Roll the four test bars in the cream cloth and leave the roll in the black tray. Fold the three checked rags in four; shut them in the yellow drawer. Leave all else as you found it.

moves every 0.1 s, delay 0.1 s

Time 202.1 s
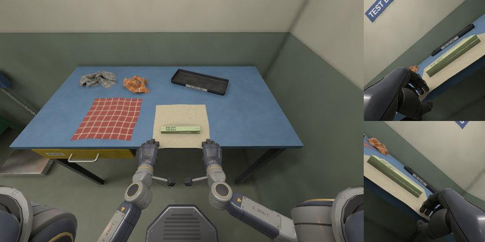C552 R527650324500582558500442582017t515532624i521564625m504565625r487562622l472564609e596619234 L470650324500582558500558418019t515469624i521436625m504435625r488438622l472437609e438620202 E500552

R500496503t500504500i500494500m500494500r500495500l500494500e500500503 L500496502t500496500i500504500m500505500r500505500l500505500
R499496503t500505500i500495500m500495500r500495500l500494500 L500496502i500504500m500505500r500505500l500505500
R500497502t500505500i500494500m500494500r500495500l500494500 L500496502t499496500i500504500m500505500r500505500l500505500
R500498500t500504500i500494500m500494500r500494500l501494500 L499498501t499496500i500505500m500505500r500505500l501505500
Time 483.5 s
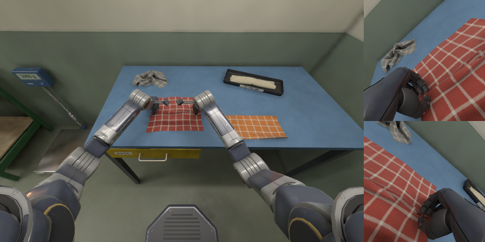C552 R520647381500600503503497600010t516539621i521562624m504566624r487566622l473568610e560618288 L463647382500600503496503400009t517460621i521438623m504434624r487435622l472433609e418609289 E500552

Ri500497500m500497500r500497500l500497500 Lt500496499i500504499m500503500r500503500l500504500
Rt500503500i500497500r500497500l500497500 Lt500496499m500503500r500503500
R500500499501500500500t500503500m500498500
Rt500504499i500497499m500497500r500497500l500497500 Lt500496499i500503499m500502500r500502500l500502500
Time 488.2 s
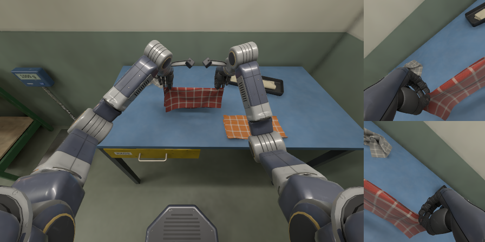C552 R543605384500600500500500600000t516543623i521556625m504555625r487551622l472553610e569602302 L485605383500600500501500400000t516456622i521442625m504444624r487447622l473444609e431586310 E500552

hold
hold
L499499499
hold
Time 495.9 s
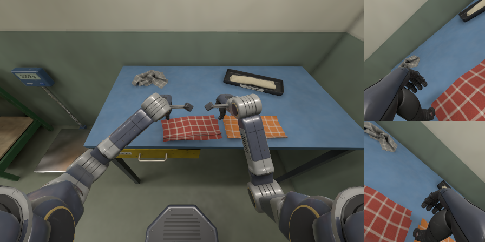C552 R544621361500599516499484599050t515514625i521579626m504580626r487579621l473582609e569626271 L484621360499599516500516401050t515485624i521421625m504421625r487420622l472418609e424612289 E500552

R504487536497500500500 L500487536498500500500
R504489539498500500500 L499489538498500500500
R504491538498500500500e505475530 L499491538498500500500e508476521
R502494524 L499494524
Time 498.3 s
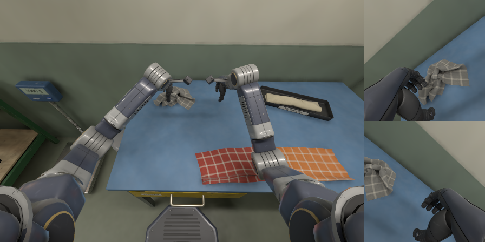C552 R547615381500599510499490599050t515514625i521579626m504580626r487579621l473582609e574612290 L485615380501599510500510401050t515485624i521421625m504421625r487420622l472418609e430599302 E500552

hold
hold
hold
hold
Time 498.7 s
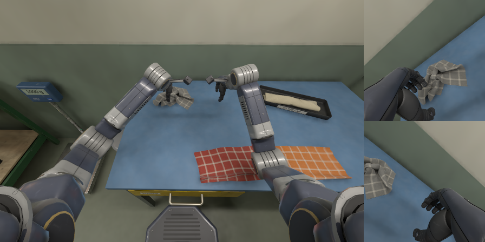C552 R546614382500599511499489599050t515514625i521579626m504580626r487579621l473582609e572612292 L484615381500599510500510401050t515485624i521421625m504421625r487420622l472418609e428599304 E500552

hold
hold
hold
hold
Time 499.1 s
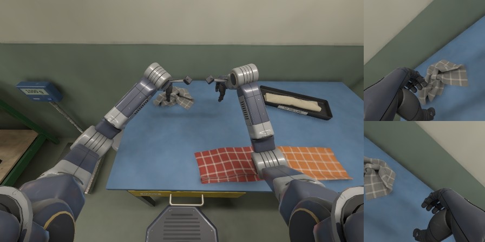C552 R546615382500599510499490599050t515514625i521579626m504580626r487579621l473582609e572612292 L484615381500599510500510401050t515485624i521421625m504421625r487420622l472418609e429599303 E500552

R491500503500504500500m500499500 L482500498500499500500
R482502507499507500500t500501500l500499500 L464500497500498500500i500501500m500501500r500501500
R478503507498508500500 L458499496500497500500
R479504507499508500500i500499500r500499500 L460499495500497500500t500499500l500501500
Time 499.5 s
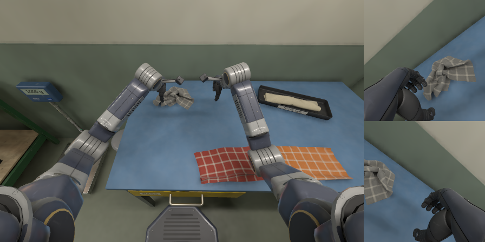C552 R542615384500600509506491599049t515515625i521579626m504579626r487579621l473581609e570611294 L474615380500599510503510401049t515485624i521421625m504421625r487421622l472418609e424601300 E500552

R480506507499508500500 L463499496500498500500e481504487
R481508507499509500500t500501500i500498500m500499500 L466499497500498500500e482502488
R481509507499509500500i500499500 L468500497500497500500m500501500
R481510507499508500500t500502499i500499499l500499500 L470500497500497500500m500501500r500501500l500501500
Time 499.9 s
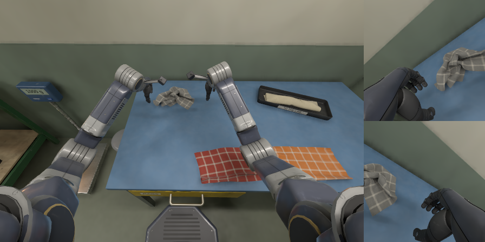C552 R533619387501600507519493598048t515515625i521578626m504578626r487579621l473581609e564608298 L458615379500599510506510401048t515485624i521422625m504421625r487421622l472419609e416603294 E500552

R481511507499508500500t500501500 L472499497500497500500t500495500i500503500m500501500
R481510508499508500500 L474499497t500499500i500501500
R481512507499509501500 L476500497500498501500
R482514507499509501500 L478500498500497501500
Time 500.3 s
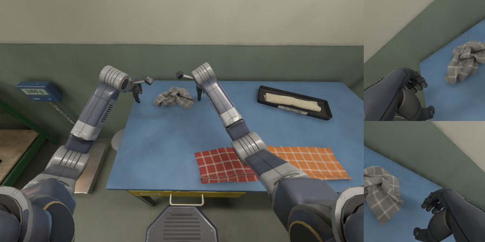C552 R524624391502600505532495595046t516516625i521577625m504578626r487579621l473580609e557605302 L446615378499599510510510401045t515482624i521423625m504422625r487422622l472420609e412605289 E500552

R482517507499509501500 L480501498500497500500
R482520507500510500500 L480502498500498500500e492500494
R482523507500510500500 L482502498500498500500e492499494
R482523508500509501500 L483502498500498500500
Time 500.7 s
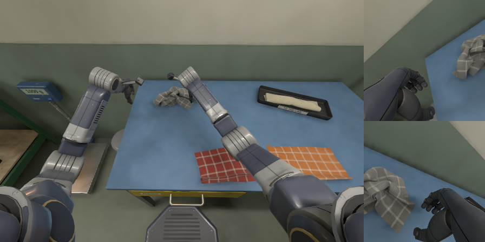C552 R516632395502600503546497589046t516516625i521577625m504578626r487579621l473580609e548601305 L436616378499599510514510402046t515483624i521423625m504423625r487422622l472420609e409606286 E500552

R482525507499509501500 L485503499500498500500
R484525506499509501500 L488503499500498500500
R491515503 L494501499
R498505500500502500500
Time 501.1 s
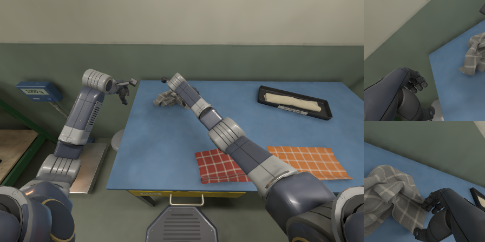C552 R508643398501600501557499582046t516516625i521577625m504578626r487579621l473580609e536593307 L430617377499599510517510402046t515483624i521423625m504423625r487422622l472420609e408607283 E500552

L502499498
hold
hold
hold
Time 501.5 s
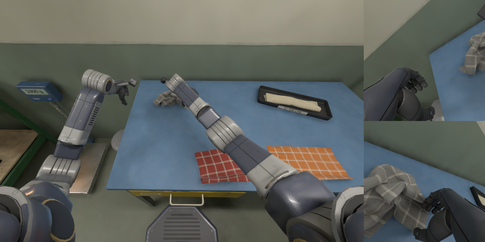C552 R508644398501600501558499582046t516516625i521577625m504578626r487579621l473580609e534592308 L430617377499599510517510402046t515483624i521423625m504423625r487422622l472420609e407607283 E500552

R502499498 L501499500
L502498500
hold
hold
hold
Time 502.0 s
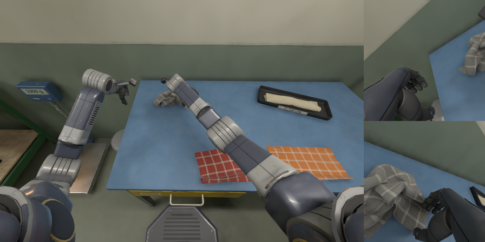C552 R508644398501600501558499582046t516516625i521577625m504578626r487579621l473580609e535592308 L430617378499599510517510402046t515483624i521423625m504423625r487422622l472420609e407607283 E500552

R501501498
R502503498
R502503499
R502503499
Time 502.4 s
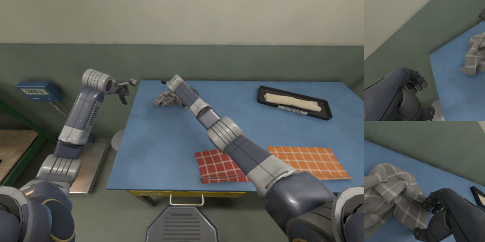C552 R509645398501600501558499582046t516516625i521577625m504578626r487579621l473580609e535592307 L430617378499599510517510402046t515483624i521423625m504423625r487422622l472420609e407606283 E500552

R501503499
R501504498
R502503498
R502503498
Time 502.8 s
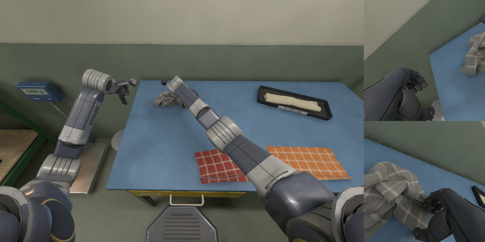C552 R509647398501600501558499582046t516516625i521577625m504578626r487579621l473580609e534592307 L430617378499599510517510402046t515483624i521423625m504423625r487422622l472420609e407607283 E500552

Rm500499500
Rt499500500
hold
Rt499500499
Rm500500499
R502502498
Rt500502500i500498500m500498500r500497500l500498500
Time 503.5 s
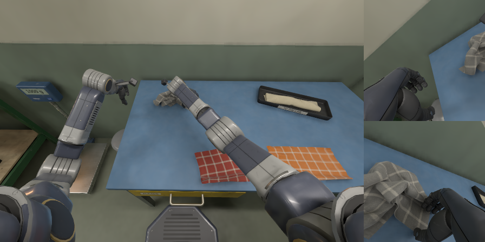C552 R509647399501600501558498582046t515516624i521577625m504577625r487579621l473580609e534592308 L430617378499599510517510402046t515483624i521423625m504423625r487422622l472420609e407607284 E500552

R502502498t500506500r500494500l500494500
Rt501513499i500495500m500497500
R502502498501500500500t501518497i500492499m500496499r500496500l500496500
Rt501516497i500492499m500495499r500496500l500497500
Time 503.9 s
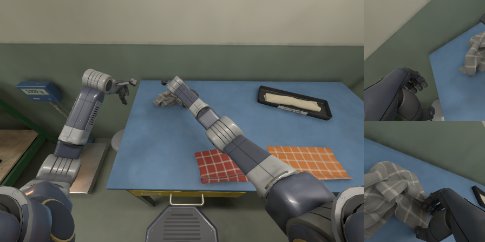C552 R509647399501600501557498582035t515523624i521573625m504575625r487573621l473575609e534592308 L430617378499599510517510402046t515483624i521423625m504423625r487422622l472420609e408607284 E500552

Rt501511498i500493499m500494500r500495500l500496500
R501501498500500499500t500507499i500494499m500495500r500495500l500495500
Rt500505499i500495499m500495500r500495500l500495500
Rt500504499i500495499m500496500r500496500l500495500
